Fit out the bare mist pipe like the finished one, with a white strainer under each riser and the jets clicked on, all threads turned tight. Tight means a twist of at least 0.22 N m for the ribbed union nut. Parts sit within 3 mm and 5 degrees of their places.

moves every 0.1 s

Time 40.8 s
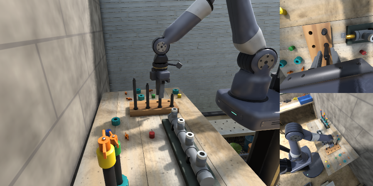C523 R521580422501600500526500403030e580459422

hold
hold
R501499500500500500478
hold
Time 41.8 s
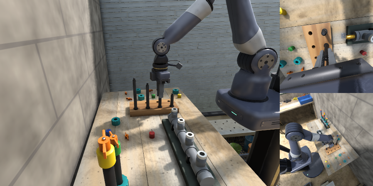C523 R521580422501600500526500403014e579460422

hold
R501500501
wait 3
R501493500
R501484499
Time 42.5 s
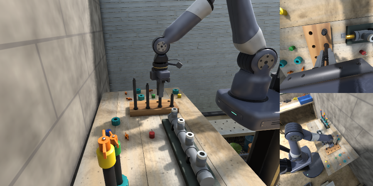C523 R521578422501600500526500403014e580459422

R503472494
R505463486
R510461471
R515465458
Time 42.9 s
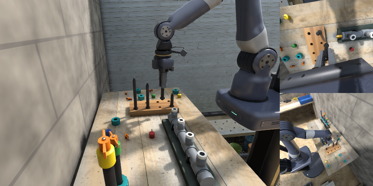C523 R523563412501600500526500403014e590454420

R518473450
R518481448499500500500
R516492455
R514501464
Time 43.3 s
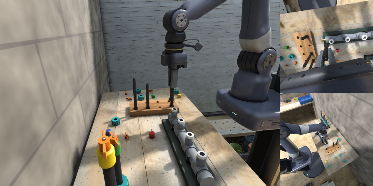C523 R530557392500600500526500403014e598452414

R509508478
R504510491
R501507498
hold
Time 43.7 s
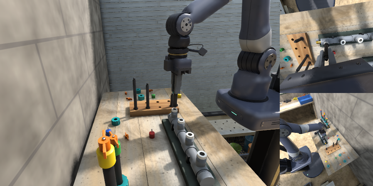C523 R531560387501600500526500403014e597452412

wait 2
R500500501
R500502501
R500504501
R500505501
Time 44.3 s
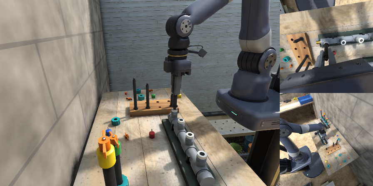C523 R531561387501600500526500403014e596453411

R500505500
R501504500
R501504501
R500504501
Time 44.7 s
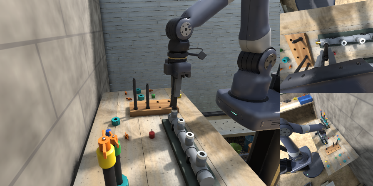C523 R531563387501600500526500403014e595453411

R500503501
hold
hold
R501500501500500500516
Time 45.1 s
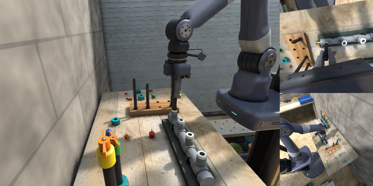C523 R531564387501600500526500403015e594453411

hold
hold
hold
R500499500
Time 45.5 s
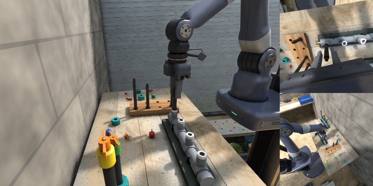C523 R531564387501600500526500403030e594453411

R500492500
R501484501
R501476501
R499472501500499500522
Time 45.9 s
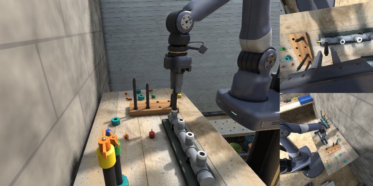C523 R531556387500600500526500403030e598452412

R494470502501497498500
R487474503501493497500
R473492504502488494500
R461511506504483492500
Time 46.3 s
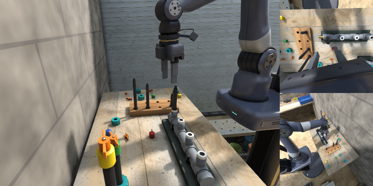C523 R522550389507600503539500408052e595453412

R455527507506479490500
R455533508507475489500
R455536509509473489500
R456535510511472490500
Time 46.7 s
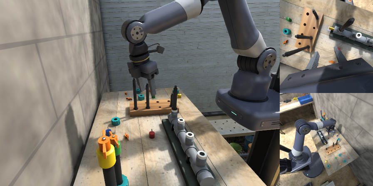C523 R503564393520596519570499429052e569469405

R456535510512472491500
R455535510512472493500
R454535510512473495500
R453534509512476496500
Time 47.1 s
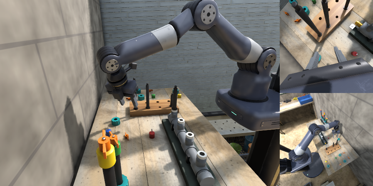C523 R483579398519588543593499462052e550493398

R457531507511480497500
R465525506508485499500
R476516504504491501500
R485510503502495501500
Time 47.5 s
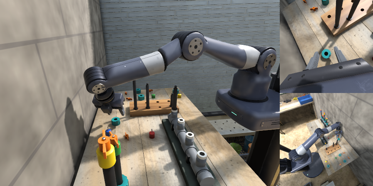C523 R470589400512583554598499480052e541517394

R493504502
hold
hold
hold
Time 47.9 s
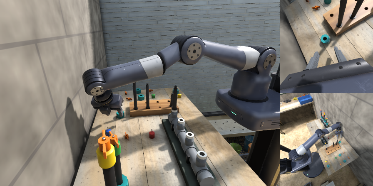C523 R469590401512583555598499481052e541521394

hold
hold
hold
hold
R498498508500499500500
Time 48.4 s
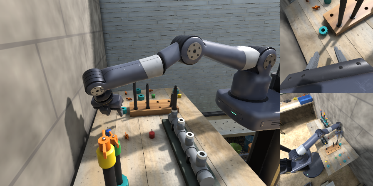C523 R469590401511583555598499481052e541521394

R494498518500498500500
R488497533500495500500
R483495546500492500500
R480494554500489501500
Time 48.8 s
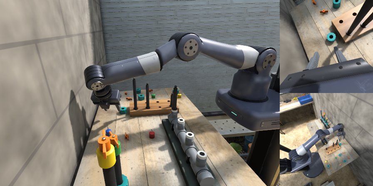C523 R464589414508583555599499488052e539518401

R480495558500486501500
R486494559500485500500
R496493559500485500500
R511492554500484500500
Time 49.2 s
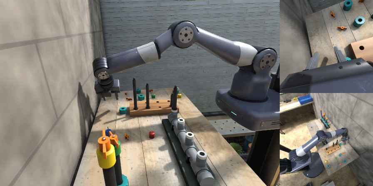C523 R459587439496583555600499509052e541506414

R527492547500484501500
R541493537500484501500
R550495530500485500500
R554497524500486499500
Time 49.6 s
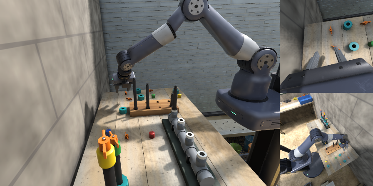C523 R475584456482583553594500533052e553483423

R555500521500488499500
R547506517500491500500
R536512513500493500500
R522514507500496499500
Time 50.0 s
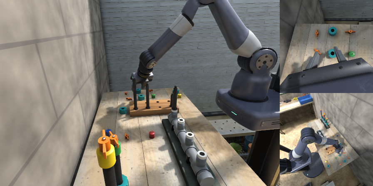C523 R495586462474583549588500547052e564471428

R510512503500498499500
R504508501
hold
R501500500
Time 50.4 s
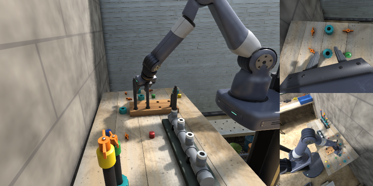C523 R497590463474583549587499549052e563472429

hold
R501500500
R501506501
R501513501
R500518500
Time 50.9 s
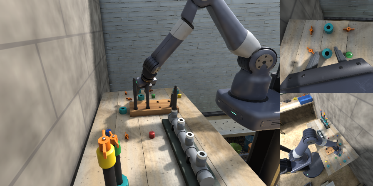C523 R498594463474583549587499548052e562474429

R500519500
R501515500
R501510500
R501504500
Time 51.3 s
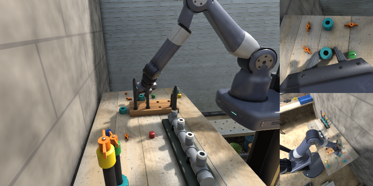C523 R498600463474583549587499548052e558478429

hold
hold
R500499500500500500476
hold
R501500500
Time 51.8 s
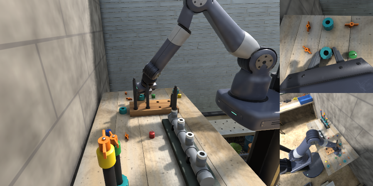C523 R497600463474583549587499548039e557478429

hold
hold
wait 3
R501493500
R503485499500499500500
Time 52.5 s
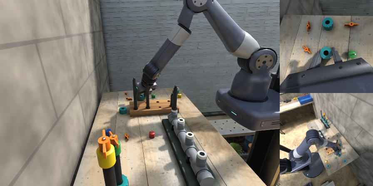C523 R498599463474583549587499548036e558477429

R511476492500497500500
R520470483500494500500
R531467474500490501500
R538468468500488500500
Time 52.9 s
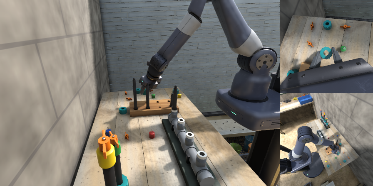C523 R505587456469583546583500556036e570466426

R540468465500486500500
R539467463500485500500
R536467460500484499500
R531467456500483499500
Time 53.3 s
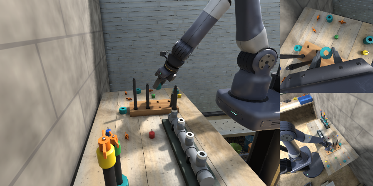C523 R521573439460583539568499573036e592453420

R525467453499482500500
R520466450499482500500
R514467447500483499500
R509468445500484499500
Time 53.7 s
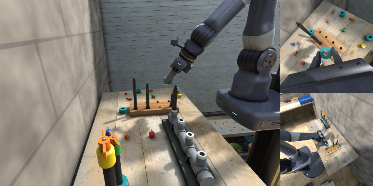C523 R529558417451583527547499588036e614448419

R505470444499485499500
R503472446499487500500
R502481452499490500500
R501491460499492500500
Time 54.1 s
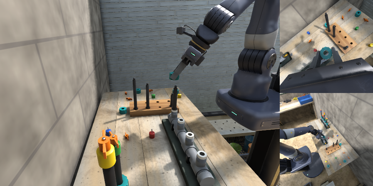C523 R530547394447583517530499596036e620447419

R500502475
R500508489500497500500
R500506497
hold
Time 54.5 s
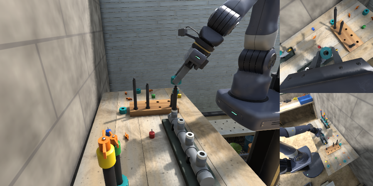C523 R530549387446583514525499597036e617448417

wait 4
R499500501
hold
hold
hold
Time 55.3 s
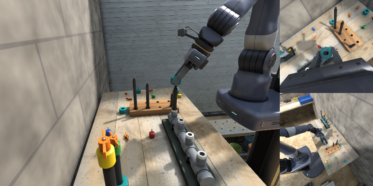C523 R530549387446583514525499597036e617448417

R500505500
R501511500
R501516501
R500517501
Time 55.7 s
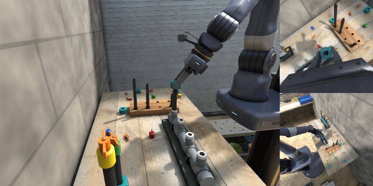C523 R530554387446583514525499597036e614448415

R500516501
R500513501
R501509501
R500505500
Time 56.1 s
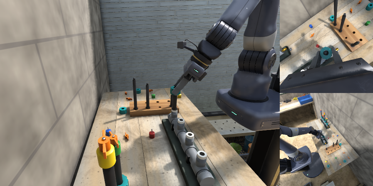C523 R530559388446583514525499597036e610449412

R500501500
hold
hold
R500507501
R500515501
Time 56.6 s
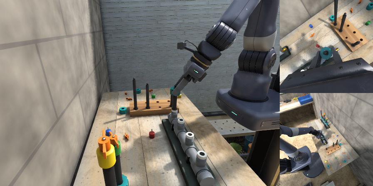C523 R530561387446583514525499597036e609449411

R501523501
R501527501
R501528501
R501524501
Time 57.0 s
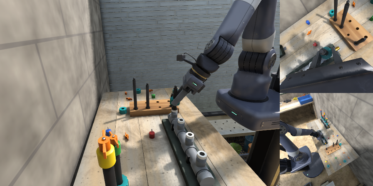C523 R530572388446583514525499597036e601452406

R501519501
R501514501
R501509501
R500505501
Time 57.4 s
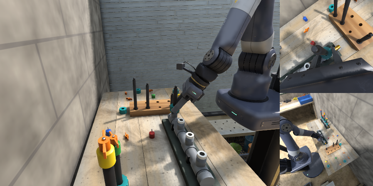C523 R530578388446583514525499597036e595455402

hold
R500500500
hold
hold
R500500500499505500500
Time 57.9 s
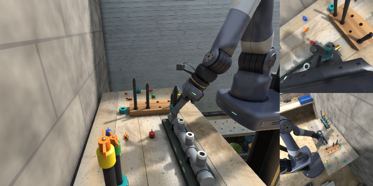C523 R530579388447583515526499597036e595455402

R501500501499510500500
R501500501499518500500
R501500501499526500500
R501500501499533500500
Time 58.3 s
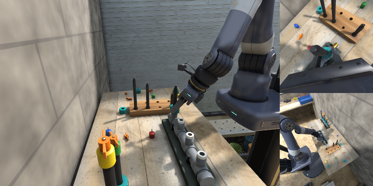C523 R530579388454583531554499584036e593457398

R501500502499538500500
R501500501499539500500
R501500501499540500500
R501500501499540500500
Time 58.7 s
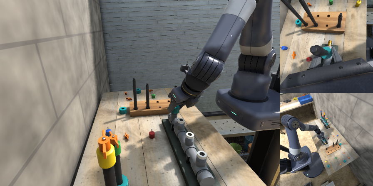C523 R531579389479583552592499540036e586462391

R502500501500540500500
R502500501500540501500
R502500500499540501500
R502500500499540501500
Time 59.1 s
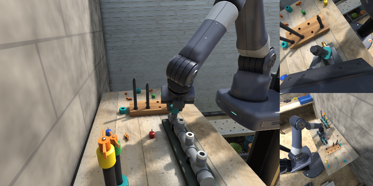C523 R532579389511583555598499481036e577469389

R502500500500539501500
R501500500500539501500
R501500499500540501500
R501500499500540501500
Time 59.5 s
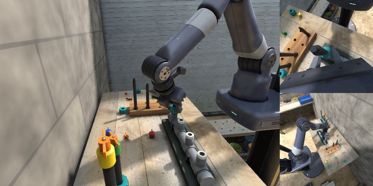C523 R532579388540582540571499430036e568474392

R501500499500540501500
R501500499500540501500
R501500499500541501500
R500500499500540501500
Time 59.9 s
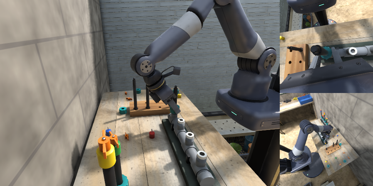C523 R533579388556582510519500402036e563476400

R500500499500539500500
R500500499501540500500
R500500499501540501500
R499500499501540500500
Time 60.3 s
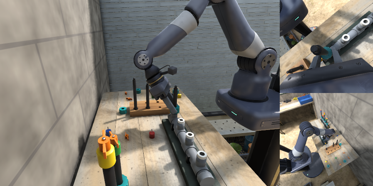C523 R532579387552582478460500408036e563473410

R499500499500540500500
R499500499500540500500
R499500499501540500500
R499500499501540500500
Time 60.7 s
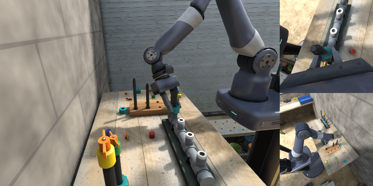C523 R532579386530583453416500446036e569467417

R499500500500540500500
R499500500501539500500
R499500500501539500500
R498500500500539500500
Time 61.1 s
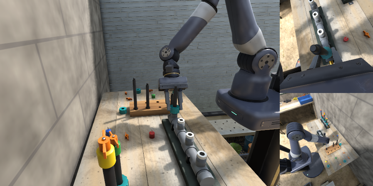C523 R531579386498583444400500503036e578460421

R499500501500538500500
R499500501501535500500
R499500501500530499500
R500500501500521499500
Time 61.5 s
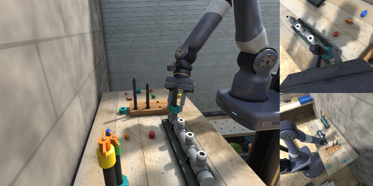C523 R531579387472583452414500551036e587456419

R500500501500511500513
R500500501500501500500
R501500500500491499500
R501500499500480500500
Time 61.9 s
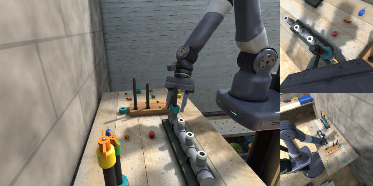C523 R531579387474583451412501547049e587455419

R501500500500470500500
R502500500500461500500
R502500500500454500500
R502500500500451500500
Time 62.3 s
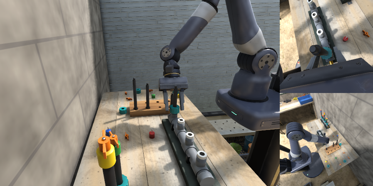C523 R531579386507583445401500488049e579460421

R502500501500449499500
R503499502500449499500
R503499502500449500500
R503500502500450500500
